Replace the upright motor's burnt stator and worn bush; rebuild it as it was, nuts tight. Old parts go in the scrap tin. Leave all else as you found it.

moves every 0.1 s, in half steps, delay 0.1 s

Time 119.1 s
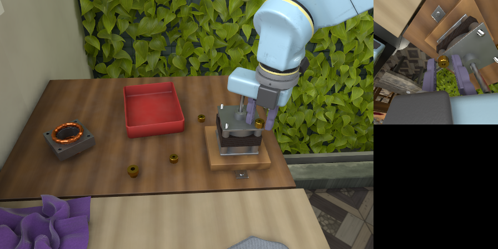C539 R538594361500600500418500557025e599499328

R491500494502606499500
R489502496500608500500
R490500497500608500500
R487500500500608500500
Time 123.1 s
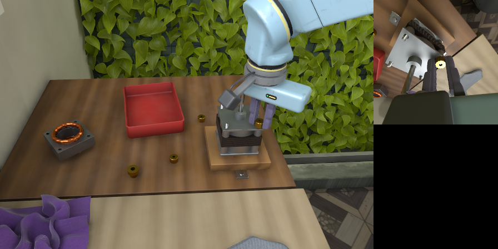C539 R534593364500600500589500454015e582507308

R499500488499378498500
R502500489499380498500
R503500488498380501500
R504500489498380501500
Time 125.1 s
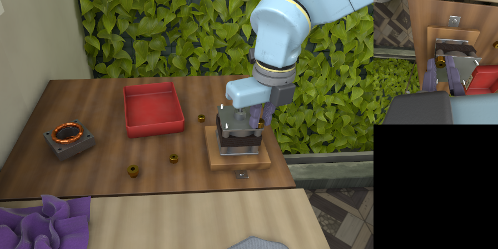C539 R537593364500600500409500460015e600500333

hold
R502500499500500500510
R503500500500504500500
R504500499500528500500
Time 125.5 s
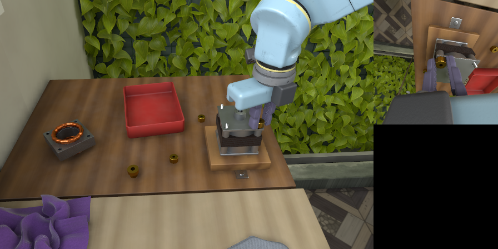C539 R537593364500600500410500457022e600500333

R508500497500558500500
R505500494500582500500
R501500492500596500500
R497500490500600500500
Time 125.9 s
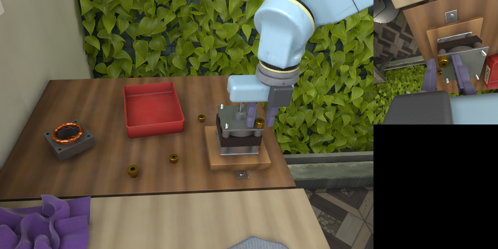C539 R538593363500600500400500503025e600499331

R497500490500602500500
R494500489500604500500
R493500490502604499500
R490500493502606499500
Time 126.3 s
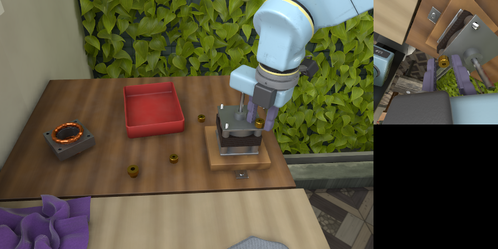C539 R537593360500600500431500572025e599499327

R489500496500606500500
R489500498500608500500e479506476
R488500501500610500500
R488500501500610500500
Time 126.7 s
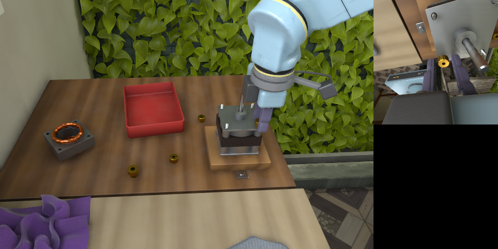C539 R535593360500600500504500600025e595500323

R489500506500610500500
R489502506500612500500
R492500509500614500500
R494500509499616498500
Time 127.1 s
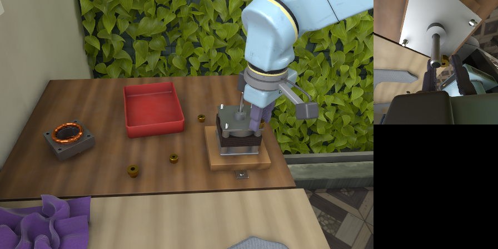C539 R533593361500600500577500564025e590502318

R496500511499618498500
R500502513500618500500e470516470
R502500513500616500500
R504500512500618500500
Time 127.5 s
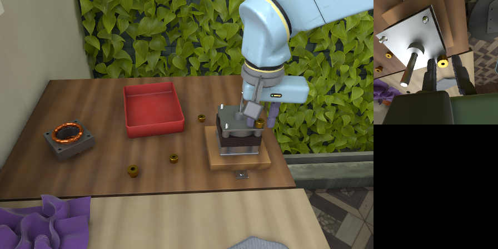C539 R532593363500600500598500480025e585505313

R506500511502618499500
R509500508500616500500
R510500507500616500500
R512500506500616500500
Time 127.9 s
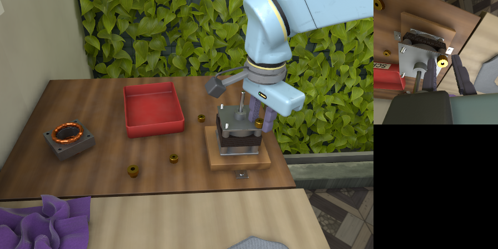C539 R534593366500600500547500411025e578509306

R512502499500616500500
R513502498500618500500e456546451
R512500496500618500500
R511500494500616500500
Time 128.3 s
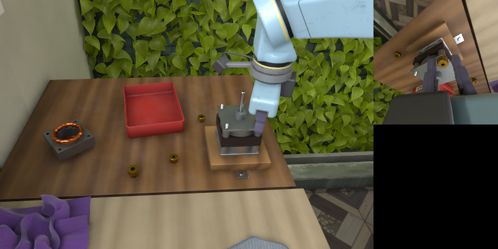C539 R537593366500600500461500408025e570517296

R507500492500600500500
R500502490502578499474
R498502494500548500500
R498500497500516500500
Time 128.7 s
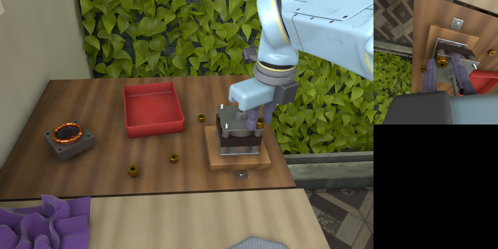C539 R537594364500600500411500453023e562528288

R498500501500480500500
R497500502500446500500
R495500504499416498500
R494500505500396500500
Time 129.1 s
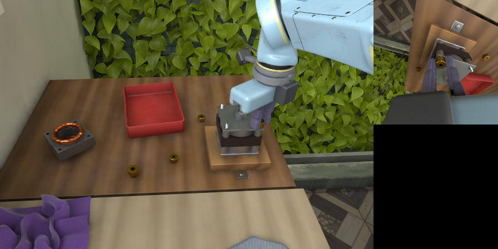C539 R537594364500600500425500434015e563527289

R492500503500384500500
R491500502498382501500
R490500500497382500500
R490500497499382498500
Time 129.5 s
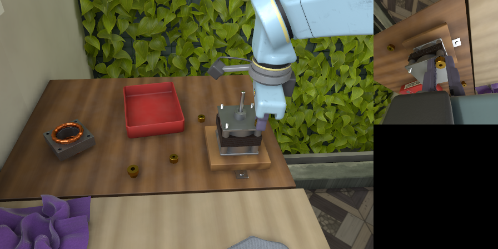C539 R535594365500600500501500400015e572515297

R491500494500382500500
R492500493498382501500
R493500490497382500500
R494500489497384500500
